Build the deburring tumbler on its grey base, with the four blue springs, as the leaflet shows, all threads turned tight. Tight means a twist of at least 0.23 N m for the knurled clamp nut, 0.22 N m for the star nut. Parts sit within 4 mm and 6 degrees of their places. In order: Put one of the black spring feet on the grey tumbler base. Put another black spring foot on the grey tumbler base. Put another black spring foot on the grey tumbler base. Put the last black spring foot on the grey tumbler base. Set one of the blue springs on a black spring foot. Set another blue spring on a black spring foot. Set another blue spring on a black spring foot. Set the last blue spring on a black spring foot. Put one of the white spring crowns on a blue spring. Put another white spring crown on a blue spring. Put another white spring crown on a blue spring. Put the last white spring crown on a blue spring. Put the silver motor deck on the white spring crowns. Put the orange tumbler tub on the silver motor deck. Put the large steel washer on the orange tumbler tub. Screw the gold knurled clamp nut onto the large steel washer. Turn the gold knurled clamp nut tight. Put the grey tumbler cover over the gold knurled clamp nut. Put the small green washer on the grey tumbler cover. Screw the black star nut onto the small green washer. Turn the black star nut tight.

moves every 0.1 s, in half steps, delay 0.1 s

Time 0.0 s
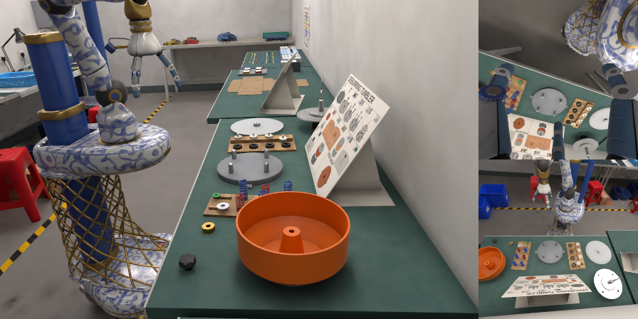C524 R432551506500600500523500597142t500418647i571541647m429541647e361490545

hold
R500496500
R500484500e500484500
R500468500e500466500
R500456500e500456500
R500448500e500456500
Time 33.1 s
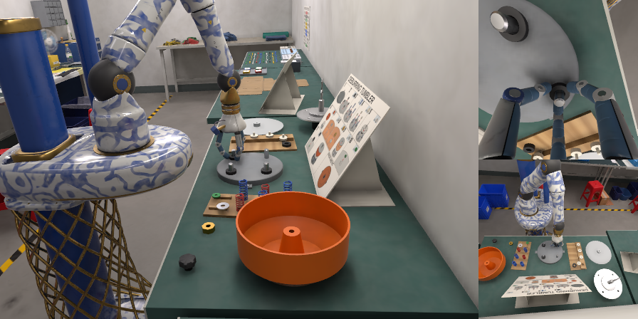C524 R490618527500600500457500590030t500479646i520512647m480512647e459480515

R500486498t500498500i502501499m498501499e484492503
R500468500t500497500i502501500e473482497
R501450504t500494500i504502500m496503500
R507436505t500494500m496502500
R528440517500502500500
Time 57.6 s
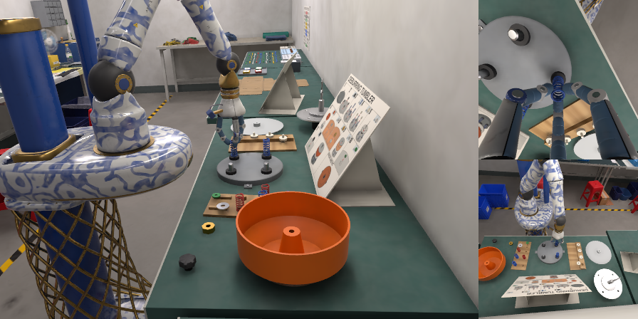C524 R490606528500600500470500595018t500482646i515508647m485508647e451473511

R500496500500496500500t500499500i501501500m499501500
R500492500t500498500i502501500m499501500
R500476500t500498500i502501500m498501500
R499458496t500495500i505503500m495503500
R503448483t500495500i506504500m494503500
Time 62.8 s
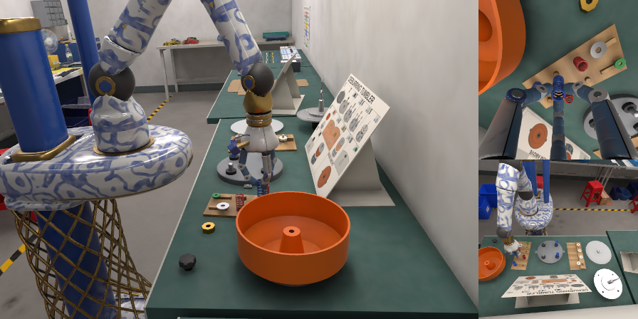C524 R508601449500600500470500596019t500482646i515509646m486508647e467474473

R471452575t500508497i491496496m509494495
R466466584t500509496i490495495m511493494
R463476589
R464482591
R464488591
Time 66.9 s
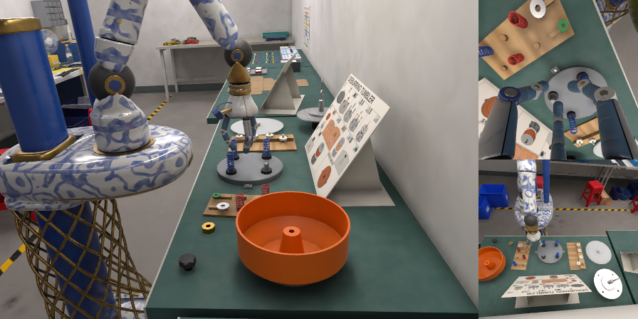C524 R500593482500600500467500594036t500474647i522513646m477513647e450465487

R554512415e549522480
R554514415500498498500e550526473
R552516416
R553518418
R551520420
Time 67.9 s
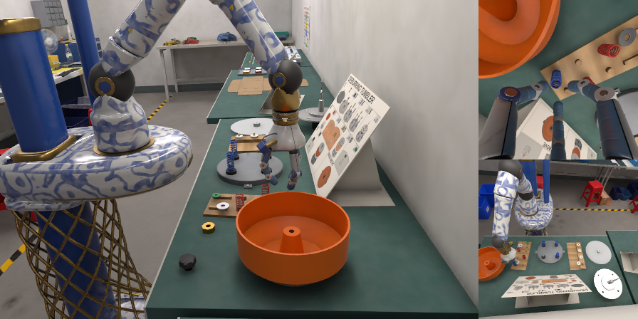C524 R524602444500600500465500594036t500474647i523513646m477513647e474479471

R502502498500500500500
hold
hold
R498516502
R496532503
R498534502
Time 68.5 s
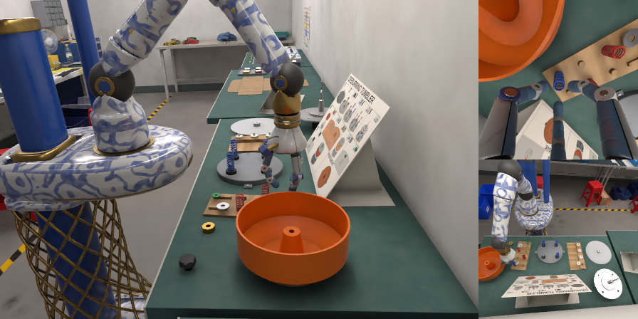C524 R524604444500600500465500594036t500474647i523513646m477513647e476481470

R498526500
R500516500
R500510500
hold
hold
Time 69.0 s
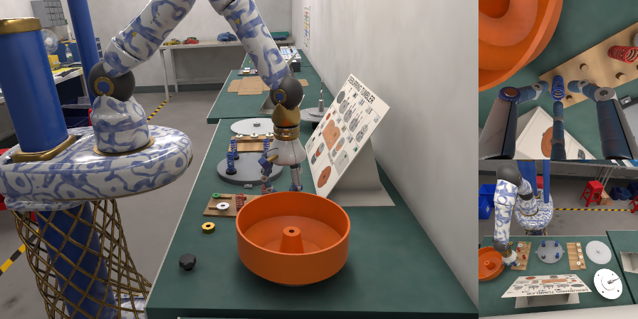C524 R524611444500600500465500594036t500474647i523513646m477513647e479484469

hold
Rt500505500i496498500m505497499
hold
Rt500505500i496498500m505497500
Rt500505500i496498500m504498500
Rt500505500i496498500m504498500
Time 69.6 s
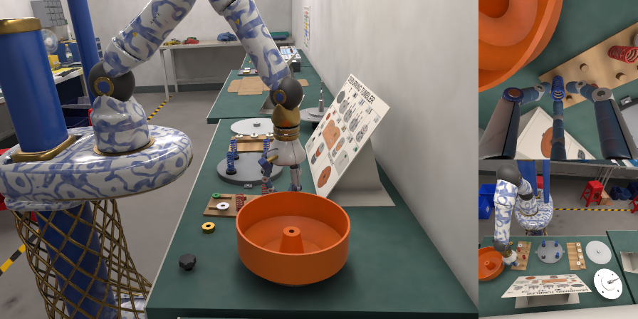C524 R524611444500600500465500594027t500479647i519511646m481511646e479484469

Rt500505500i496498500m505497500
Rt500501500i496497500
Rt500502499i499499499m502499499
Rt500505497i495497497m506496496
Rt500509496i491495495m510494494
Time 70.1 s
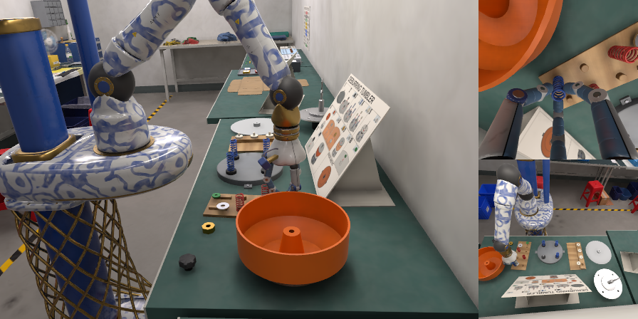C524 R524611444500600500465500594020t500482647i516509647m484509647e479484469

R500496500t500509496i489494495m511493494
R500488500
R500474500
R498460500t500506498i494497497m507495497e482480514
R496452521
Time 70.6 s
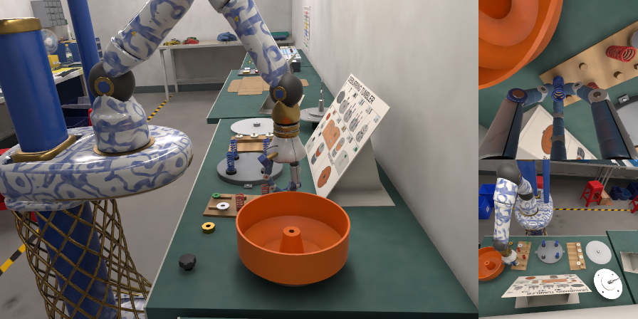C524 R524608444500600500465500594018t500484646i515509646m485509646e477483469

R490450559
R485452587m507495496
R484462599
R482472604t500507496i492496496m509494495
R483476606t500508496i491495496m510493495
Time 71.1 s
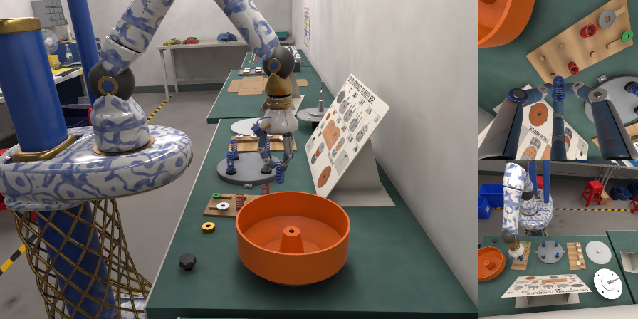C524 R521596461500600499465501594019t500483647i515509646m485509646e467474480

R483480606t500506497i494497497m507495496
R483484606e471490547
R485490595
R485494579
R489500557
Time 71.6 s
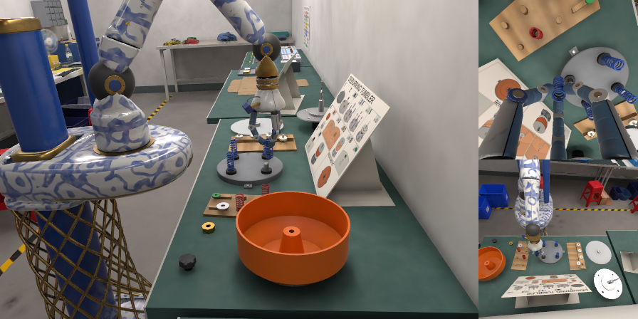C524 R516591489500600499465501594019t500484646i515509646m485509646e459470492

R494508538
R498508521
hold
R500500500502500500500
hold
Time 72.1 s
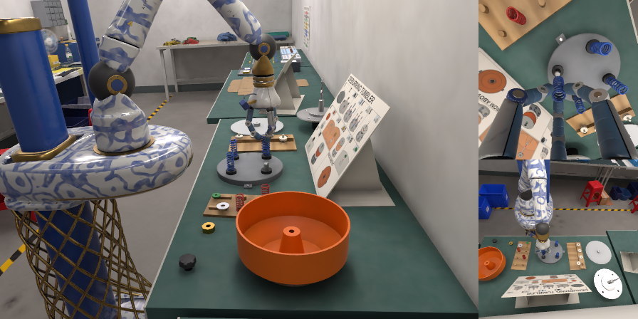C524 R515592498500600499465500594019t500484646i515509646m485509646e458470495

hold
R500512498
R501526496
R502532498
R500532498
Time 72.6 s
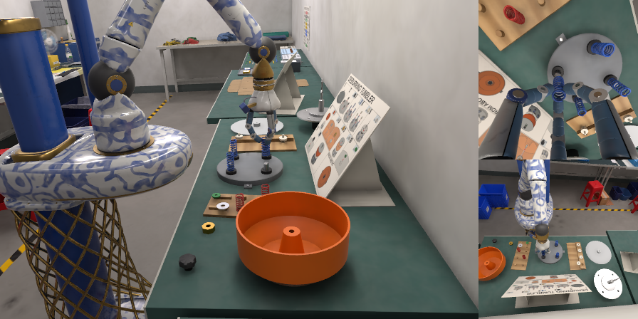C524 R515595498500600500465500594019t500484646i515509646m485509646e460472495

R500524498
R500520498
R500524500
R500530500
R500522500
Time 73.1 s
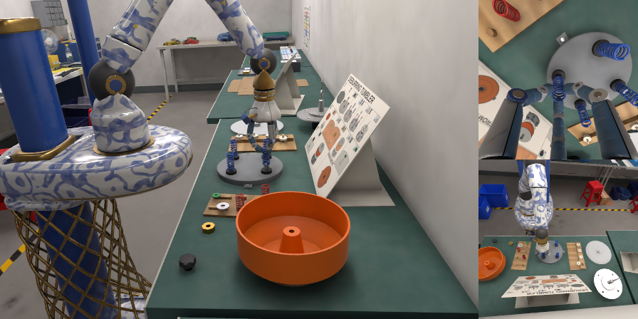C524 R515602498500600500465500594019t500484646i515509646m485509646e465475496

R500510500
hold
hold
hold
R500500498500498500500t500503499i497498499m504497499
R500500500500496500500t500500499i499500500m501500500
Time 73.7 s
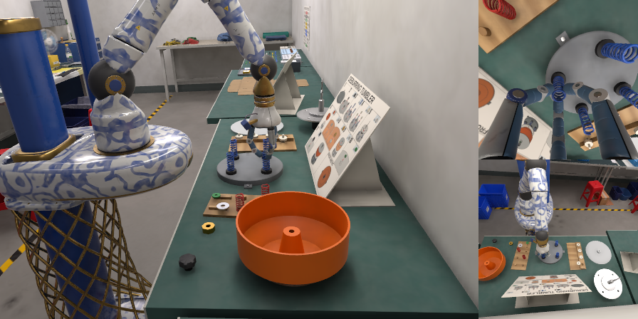C524 R515605498500600500465500594019t500484646i515509646m485509646e467477497

R500496500500496500500t500499500i501501500m499500500
R500492500t500498500i502501500m499501500
R500476500t500498500i502501500m498501500
R498460502t500497500i502501500m498501500e472482504
R497450515t500495500i503502500m497502500
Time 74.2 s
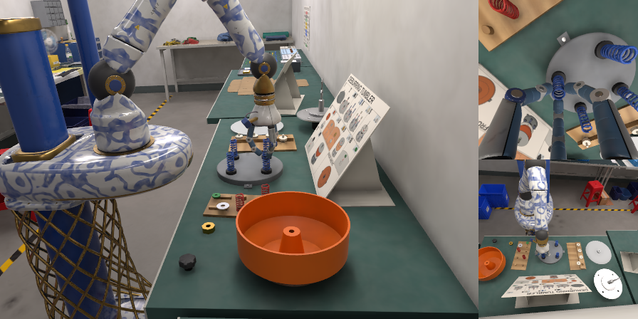C524 R515603498500600500463500593023t500481646i517510646m483510647e465475496

R497452533m497501500
R496470562i502501500
R494490589
R492504600i501500500
R492510600500502500500
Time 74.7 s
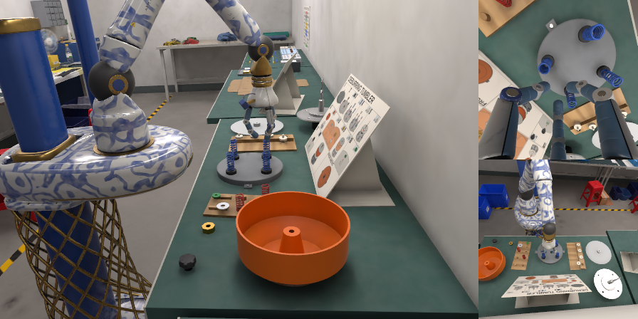C524 R514594511500600500463500593031t500476646i520512646m480512647e458472501

R492514600
R492514600e495526554
R492516600
R492518600502502498500
R493520597
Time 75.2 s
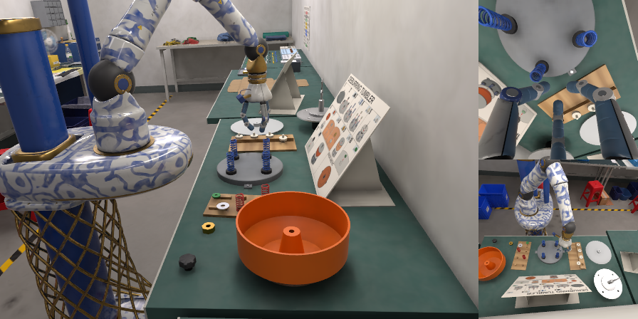C524 R512597539500600499464500593032t500476646i521512646m479512647e457479515

R491520598
R491522598
R493524593
R494522581e497544546
R494520562502502500500
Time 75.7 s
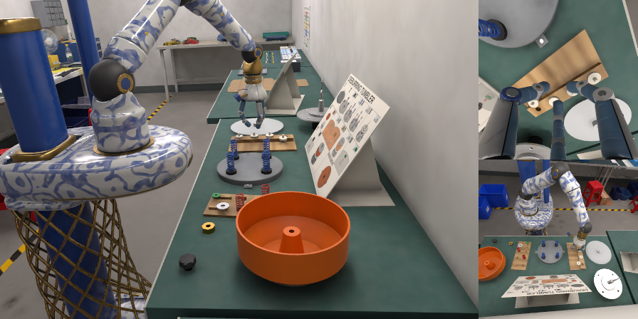C524 R509603565500600499465501594032t500476646i521512646m479512647e457490529

R496518540
R499516523
R500508510
hold
hold
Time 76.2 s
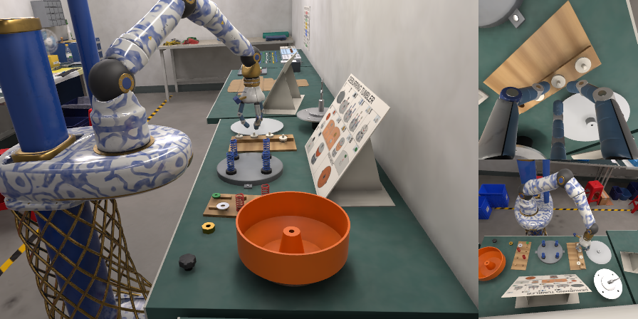C524 R508608576500600500466500594032t500476646i521512646m479512647e456497535

hold
R500516500t500502500i498499500m503499500
R498530500m503498499
R498532500t500505499i494496498m507496497
R500526500t500501500i499500500m501500500
